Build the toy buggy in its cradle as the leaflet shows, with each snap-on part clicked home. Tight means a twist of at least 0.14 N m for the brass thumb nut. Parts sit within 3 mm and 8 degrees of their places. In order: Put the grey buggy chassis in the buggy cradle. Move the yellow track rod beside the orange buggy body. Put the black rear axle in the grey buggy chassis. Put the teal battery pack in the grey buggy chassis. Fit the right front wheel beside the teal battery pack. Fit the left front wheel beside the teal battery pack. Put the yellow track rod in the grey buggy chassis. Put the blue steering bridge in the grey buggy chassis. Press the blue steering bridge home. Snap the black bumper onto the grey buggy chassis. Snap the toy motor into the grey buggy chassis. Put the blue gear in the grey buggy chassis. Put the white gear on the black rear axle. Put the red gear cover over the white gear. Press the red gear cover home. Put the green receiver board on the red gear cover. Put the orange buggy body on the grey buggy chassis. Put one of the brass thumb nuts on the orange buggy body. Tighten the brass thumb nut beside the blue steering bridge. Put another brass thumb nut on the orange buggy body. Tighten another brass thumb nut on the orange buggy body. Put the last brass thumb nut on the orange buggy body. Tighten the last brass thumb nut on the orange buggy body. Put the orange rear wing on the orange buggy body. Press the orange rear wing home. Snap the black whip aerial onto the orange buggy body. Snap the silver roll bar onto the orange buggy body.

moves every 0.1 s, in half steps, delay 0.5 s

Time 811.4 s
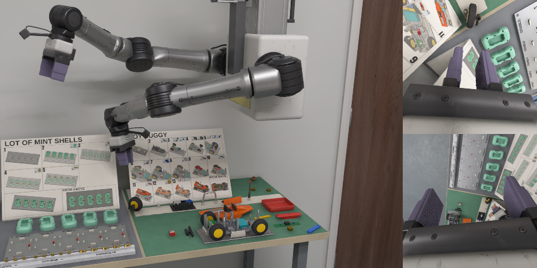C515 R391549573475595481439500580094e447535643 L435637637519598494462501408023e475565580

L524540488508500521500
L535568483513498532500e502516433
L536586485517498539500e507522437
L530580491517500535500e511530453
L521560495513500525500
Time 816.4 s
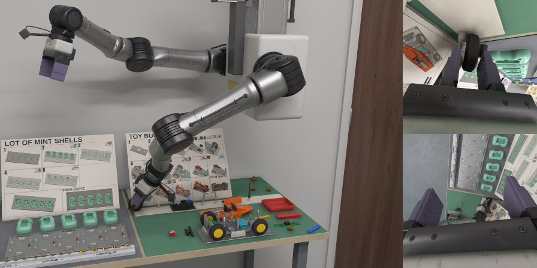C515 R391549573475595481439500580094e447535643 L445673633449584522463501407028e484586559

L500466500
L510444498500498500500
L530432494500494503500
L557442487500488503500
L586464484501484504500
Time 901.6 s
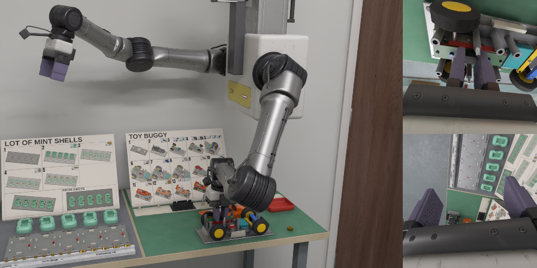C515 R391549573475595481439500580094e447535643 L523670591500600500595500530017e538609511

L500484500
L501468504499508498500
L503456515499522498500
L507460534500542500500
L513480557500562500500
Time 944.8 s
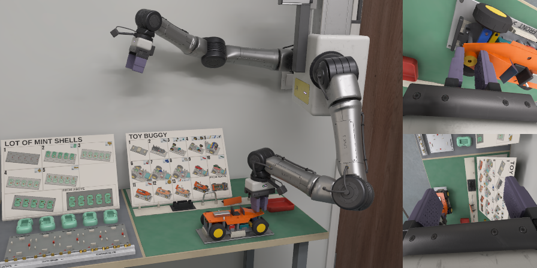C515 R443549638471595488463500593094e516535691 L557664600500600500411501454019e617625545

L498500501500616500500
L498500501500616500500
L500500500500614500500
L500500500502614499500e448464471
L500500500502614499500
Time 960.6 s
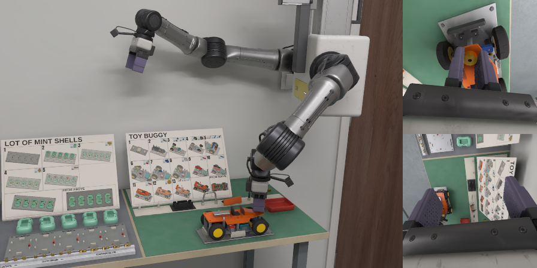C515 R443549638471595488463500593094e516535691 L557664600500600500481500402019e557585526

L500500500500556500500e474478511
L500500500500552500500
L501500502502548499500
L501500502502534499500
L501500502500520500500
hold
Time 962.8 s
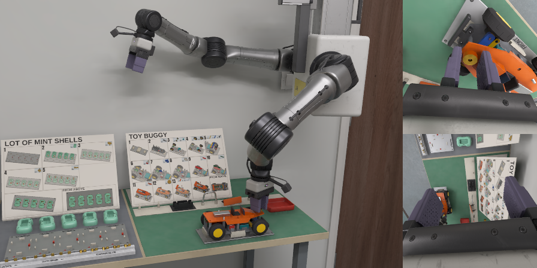C515 R443549638471595488463500593094e516535691 L557664600500600500427500431026e550579529

L504474573500464500500
L506480593500454500500
L506486603500448500500
L507490607500446500500
L507492607500448500500
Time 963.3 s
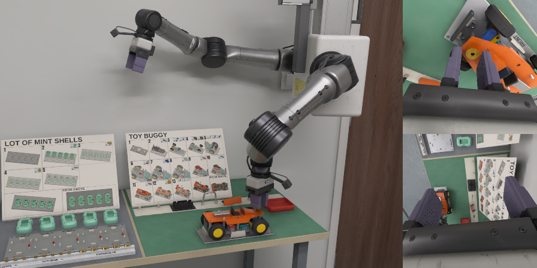C515 R443549638471595488463500593094e516535691 L557659606500600500436500423026e548579531

L507496607500448500500
L507498607500448500500
L507500607500446500500
L506504606501446502500
L506508606501448502500
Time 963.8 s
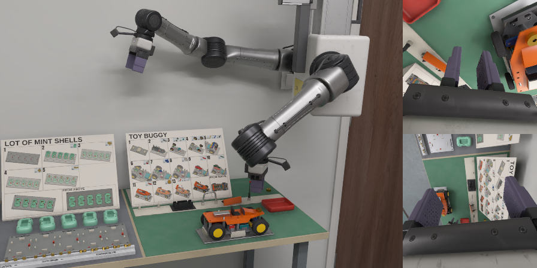C515 R443549638471595488463500593094e516535691 L558656634500600500478500403026e542593553

L506510606500448500500
L506514606500448500500
L506522606501448502500
L508532602501448502500
L507538583501454502500
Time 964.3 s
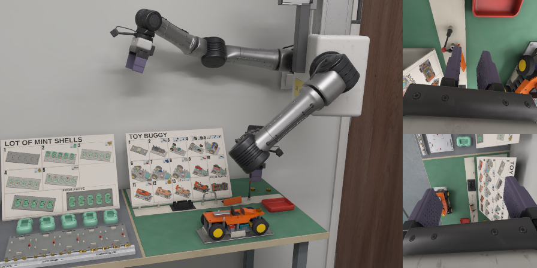C515 R443549638471595488463500593094e516535691 L560657662500600500526500404026e544607580

L503542554501464502500
L499538527501474502500
L498524511500486500500
L499510506500494500500
hold
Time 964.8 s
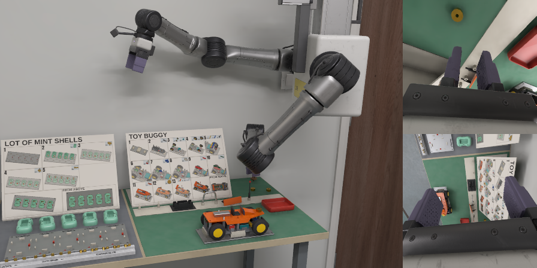C515 R443549638471595488463500593094e516535691 L562664686501600500564499423026e554616605

hold
L499502498
hold
hold
hold
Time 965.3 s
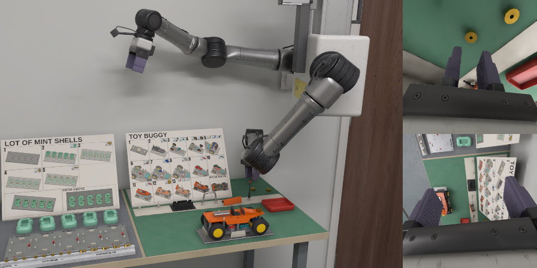C515 R443549638471595488463500593094e516535691 L562669691500600500573499432026e558618609

L502518499500500500504
L502538499
L502548499
L502548499
L500538500
L500526500
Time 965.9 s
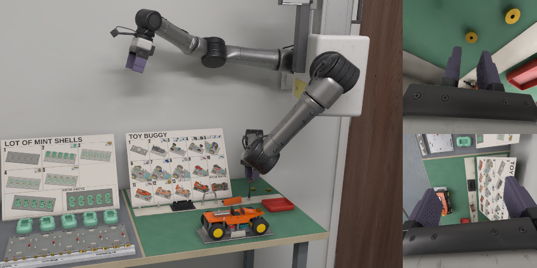C515 R443549638471595488463500593094e516535691 L561670690500600500573500432026e558618609

L500514500
L500506500
hold
hold
L500500500
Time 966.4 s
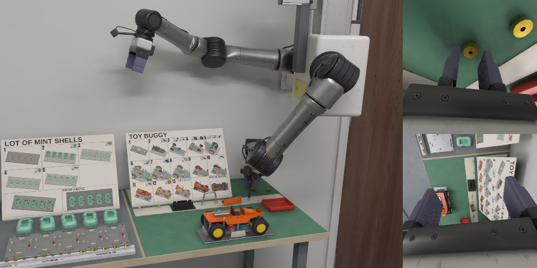C515 R443549638471595488463500593094e516535691 L562681690500600499573499432030e561620610

hold
hold
L500500500500502500479
hold
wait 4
L500486500500498500500
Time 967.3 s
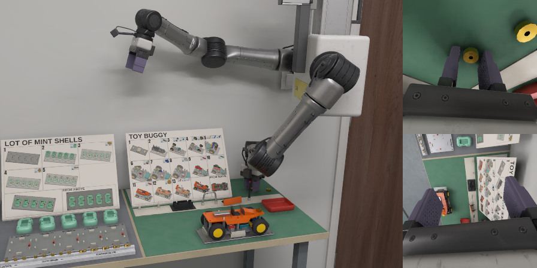C515 R443549638471595488463500593094e516535691 L562682690500600500573500431030e561620610

L499464498500494500500
L495438486500488500500
L489420466500482500500
L480418443500476500500
L473428423500474500500
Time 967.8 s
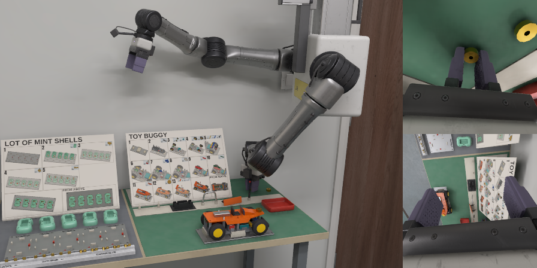C515 R443549638471595488463500593094e516535691 L562681690500600500573500432019e561620610

L470444411500474500500
L470456404499474498500
L469464400499474498500
L467472396498474501500
L466478395498474501500
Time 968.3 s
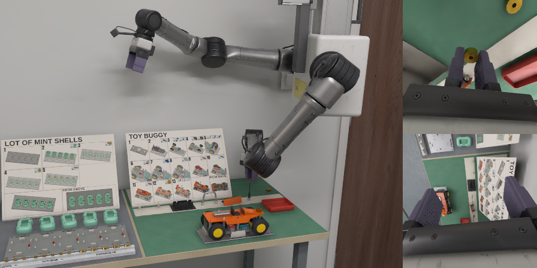C515 R443549638471595488463500593094e516535691 L559664682500600501582500443019e556619597

L465482398500474500500
L465486398499474498500
L466490395499474498500
L466494395500474500500
L466498395500474500500
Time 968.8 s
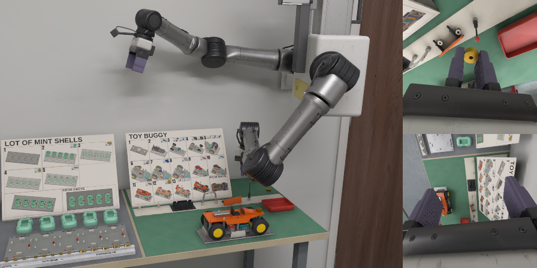C515 R443549638471595488463500593094e516535691 L551654656500600500593500464019e556616572

L466500395500474500500
L464502396500474500500
L464506396498474501500
L466510395498474501500
L467514396500474500500
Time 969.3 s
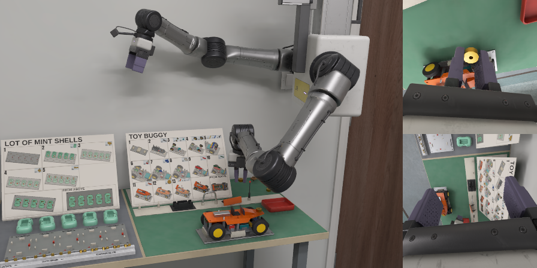C515 R443549638471595488463500593094e516535691 L540651625500600501600500490019e562610546

L467520396500474500500
L470526411500476500500
L480532436500480500500
L488528462498488501500
L493518483498494501500
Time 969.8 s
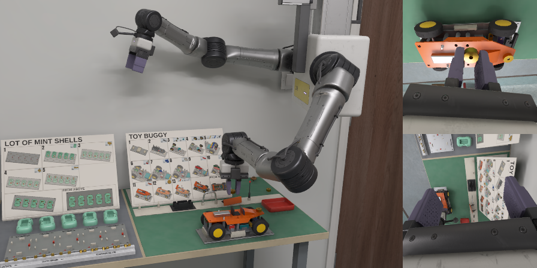C515 R443549638471595488463500593094e516535691 L531652597500600500599500514019e572600527

L497508492
L498502497500498500500
hold
hold
hold
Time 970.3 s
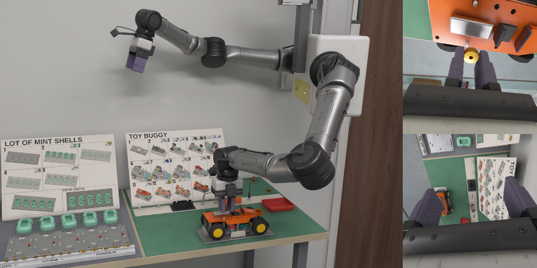C515 R443549638471595488463500593094e516535691 L526659582500600500596500529019e578596521

L498510501500504500500
L500520503500506500500
L500520503
L501516502
L500512500
L500508500
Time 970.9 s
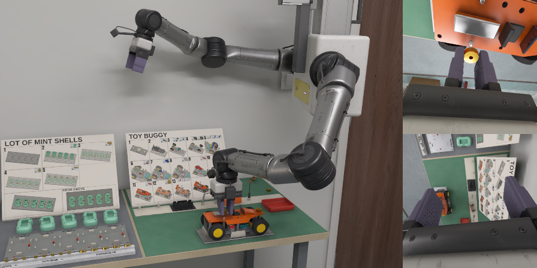C515 R443549638471595488463500593094e516535691 L526659582500600500596500530019e578596521

L498504501
L500502500
hold
hold
L500502500500500500510
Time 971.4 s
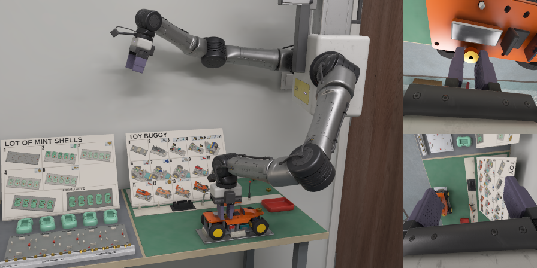C515 R443549638471595488463500593094e516535691 L526664582500600500596500527019e578598522

L500502500500500500507
hold
hold
L500494500500496500500
L500486500500486500500
L498484501500460500500
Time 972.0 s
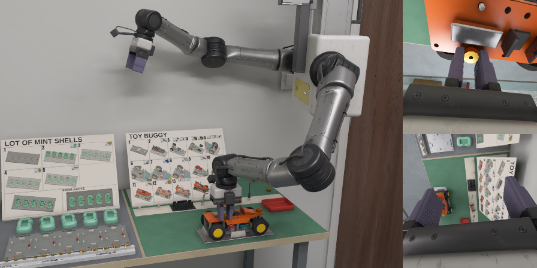C515 R443549638471595488463500593094e516535691 L526664582500600500596500527026e578598522

L498490501500422500500
L500498503500396500500
L501500502500388500500
L500500503500386500500
L500500503500386500500
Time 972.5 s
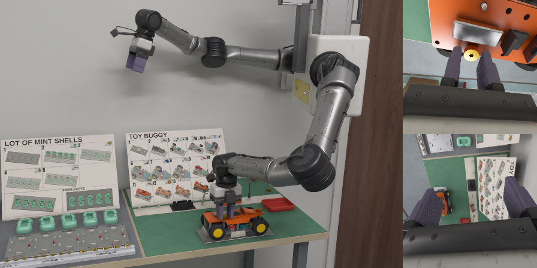C515 R443549638471595488463500593094e516535691 L526662582500600500588500547026e579598522

L500502503500386500500e521528520
L500500503500388500500
L498500501500388500500
L501500502500386500500
L501500502500386500500
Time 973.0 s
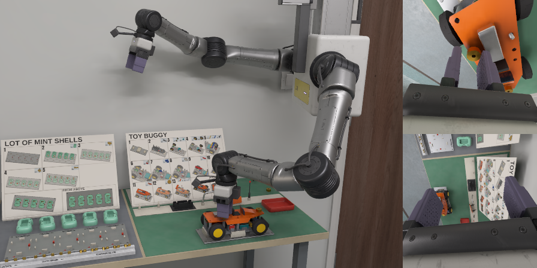C515 R443549638471595488463500593094e516535691 L526662583500600500515500599026e584606526

L500500503500386500500
L498500501500388500500
L500500503500388500500
L500500503498388501500e525538553
L500500503497386500500
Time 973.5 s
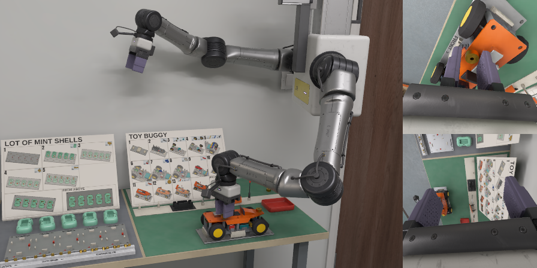C515 R443549638471595488463500593094e516535691 L526662583500600500416500554026e591615534

L498500501500390500500
L500500503500400500500
L501500502500422500500e514522551
L498500501498454501500
L499500498498478501500
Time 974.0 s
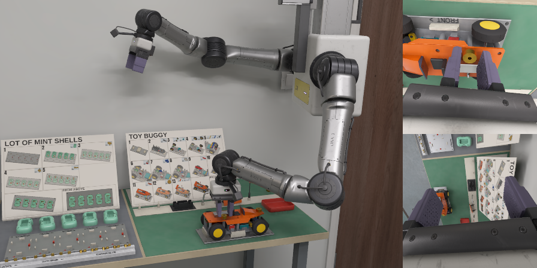C515 R443549638471595488463500593094e516535691 L525662583500600500407500464026e598626548

L500500500500492500500
hold
hold
hold
L500500500500500500474
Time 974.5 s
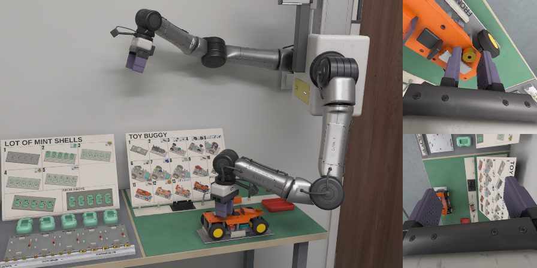C515 R443549638471595488463500593094e516535691 L525662584500600500443500418026e602631560

hold
hold
hold
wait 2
L500504500
L500512500
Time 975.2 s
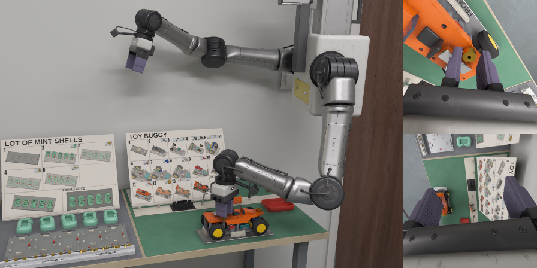C515 R443549638471595488463500593094e516535691 L525662584500600500444500417016e602631560

L500514500500526500500
L500508500500572500500e486480449
L501508502500606500500e476468427
L501510502500618500500e472462425
L501510502500618500500e470458433
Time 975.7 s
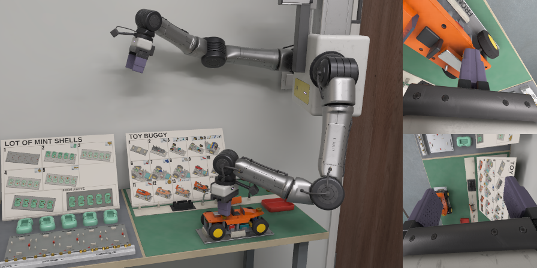C515 R443549638471595488463500593094e516535691 L525662584500600500444500417000e602631560

L500510500500618500500
L500510500500618500500
L500510500500620500500
L502510499500620500500
L502510499498618501500
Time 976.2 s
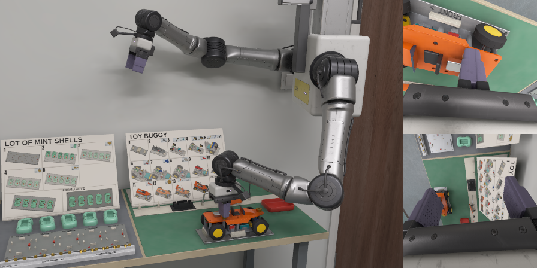C515 R443549638471595488463500593094e516535691 L525663584500600500401500490000e596623544

L502510499498618501500
L502510499500620500500
L500510497499620498500
L500510497498618501500
L499510498498618501500
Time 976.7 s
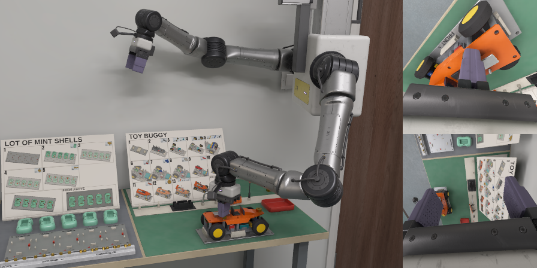C515 R443549638471595488463500593094e516535691 L525663584500600501436499576000e588613532

L499510498500618500500
L499510498500620500500
L499510498498620501500
L499510498498618501500
L499510498500618500500
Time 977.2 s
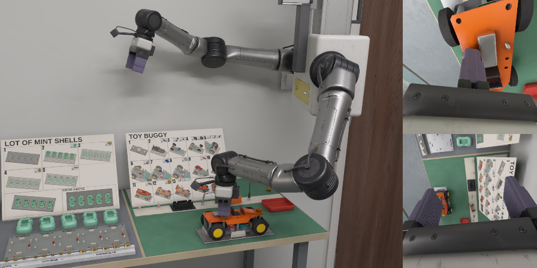C515 R443549638471595488463500593094e516535691 L525663584500600500537500593000e581604526

L499510498500618500500
L497510500500620500500e474472494
L497510500500620500500
L498510501500618500500
L498510501501618502500
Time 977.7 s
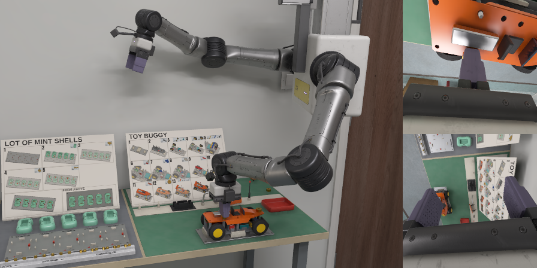C515 R443549638471595488463500593094e516535691 L526663584500600500600500500000e575596522

L498510501501620502500
L498510501500614500500
L498510501500606500500
L498510501500584500500
L501510502500552500500
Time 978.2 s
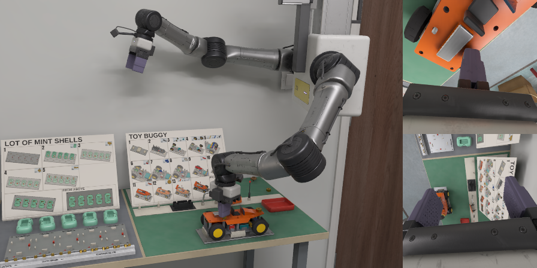C515 R443549638471595488463500593094e516535691 L525663584500600500548500412000e569589521

L501510502500524500500
L501510502500510500500
hold
hold
hold
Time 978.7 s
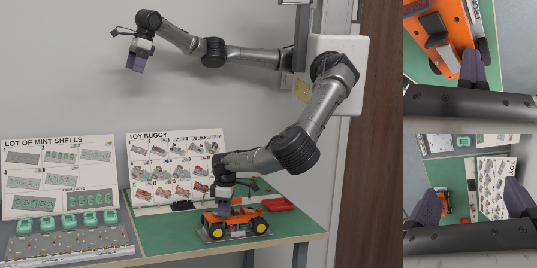C515 R443549638471595488463500593094e516535691 L525663584500600500468500405000e565585520

hold
L501502502
L501494502500492500500
L501494502500452500500
L499496498500410500500
L500500500500388500500
L500500500500384500500
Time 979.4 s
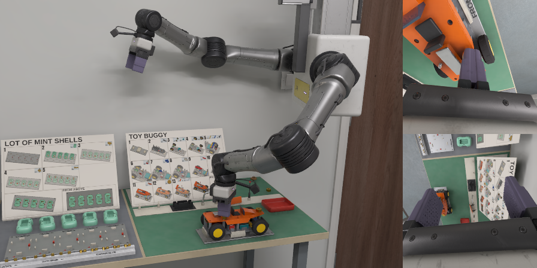C515 R443549638471595488463500593094e516535691 L525663584500600500465500406000e565585520

L500500500500382500500
L500500500500382500500
L500500500500382500500
L500500500498384501500e515520504
L500500500498384501500
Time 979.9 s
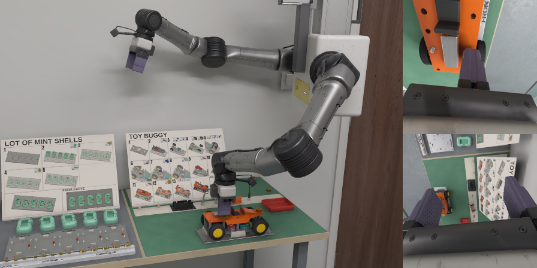C515 R443548638471595488463500593094e516535691 L525662584500600500539500408000e569588520

L498500501500384500500
L500502500500384500500
L500502500500382500500
L502502499500382500500
L500500500500384500500
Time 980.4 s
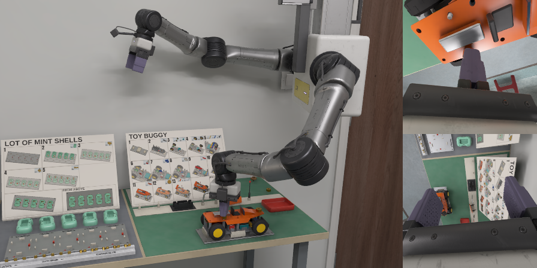C515 R443549638471595488463500593094e516535691 L525662584500600500600500490000e574594521

L500500500500384500500
L501500502500384500500
L500502500500384500500e523528518
L500502500500384500500
L500500500500382500500
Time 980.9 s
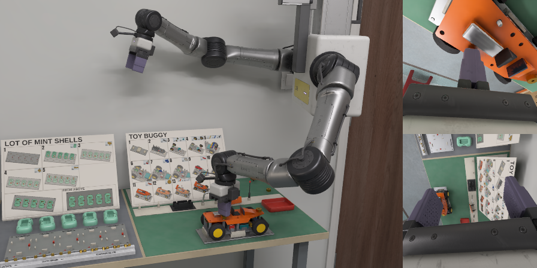C515 R443549638471595488463500593094e516535691 L525662584500600500547500588000e580602524

L501500502500384500500
L501500502500384500500
L500500500498384501500
L500500500498384501500
L500502500500384500500e528538544
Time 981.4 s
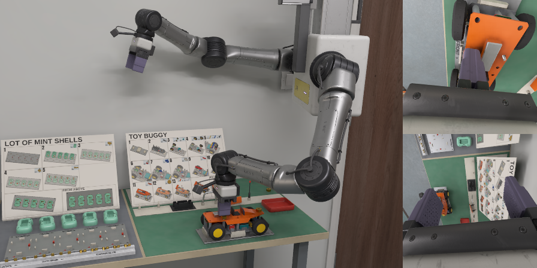C515 R443548638471595488463500593094e516535691 L525662584500600500454500589000e586610530

L500502500500384500500
L500500500500384500500
L501500502500392500500
L501500502500404500500e520530557
L499500498498434501500
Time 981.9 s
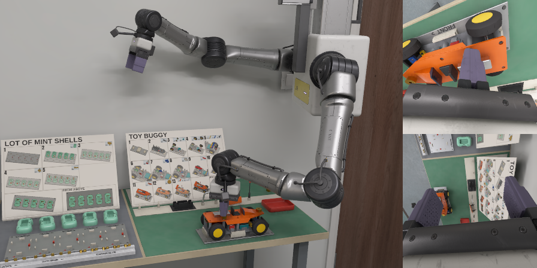C515 R443549638471595488463500593094e516535691 L525662584500600500400500491000e595621540

L499500498498466501500
L498500501500488500500
L500500503500496500500
hold
hold
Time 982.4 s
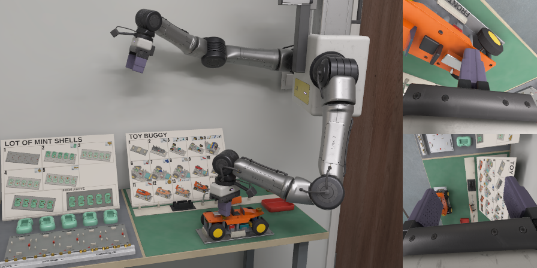C515 R443549638471595488463500593094e516535691 L526662584500600500436500423000e601629555

L499508498
L499516498500508500500
L500512500500546500500
L500508500500588500500e482472442
L501510502500608500500e474462431
L502510499500612500500
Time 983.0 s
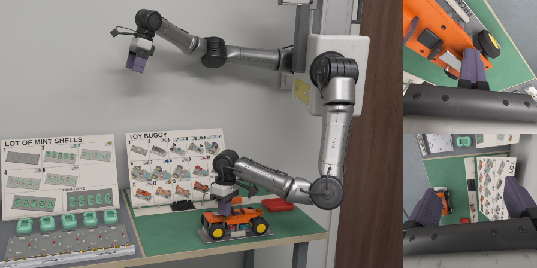C515 R443549638471595488463500593094e516535691 L525663584500600500441500419000e601630556

L502510499500614500500
L502510499500614500500
L502510499498614501500
L502510499498614501500
L502510499499614498500
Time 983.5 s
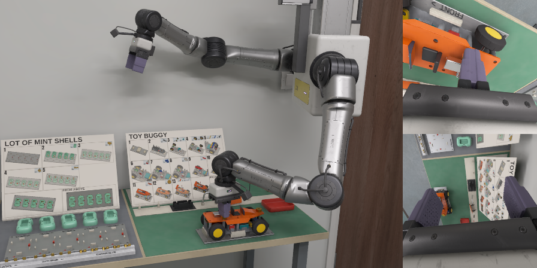C515 R443549638471595488463500593094e516535691 L525663584500600500405500469000e596623543

L502510499499614498500
L500510497500614500500e469462470
L500510497500614500500e471462472
L500510497498614501500
L500510497498614501500
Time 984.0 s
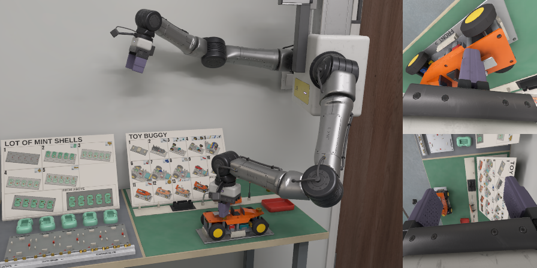C515 R443549638471595488463500593094e516535691 L525663584500600500432500573000e588613532

L500510497500614500500
L499510498500614500500
L499510498498612501500
L499510498498612501500
L499510498500614500500
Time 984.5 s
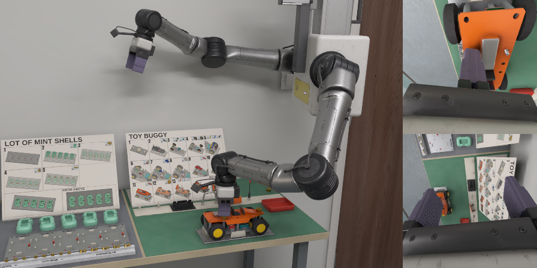C515 R443549638471595488463500593094e516535691 L525663584500600500528500596000e581604526

L499510498500614500500
L499510498500614500500
L499510498498614501500
L498510501500612500500
L498510501500614500500
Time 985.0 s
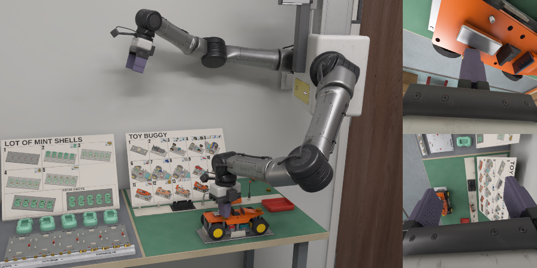C515 R443549638471595488463500593094e516535691 L526663584500600500594500535000e575597522

L498510501500614500500
L500510500500612500500
L500510500500606500500
L500510500500594500500e480480499
L500510500500564500500
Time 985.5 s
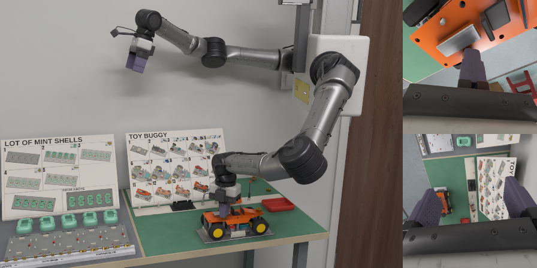C515 R443549638471595488463500593094e516535691 L525663584501600500578500438000e570591521

L501510502500534500500
L501510502500514500500
L501510502500506500500
hold
hold
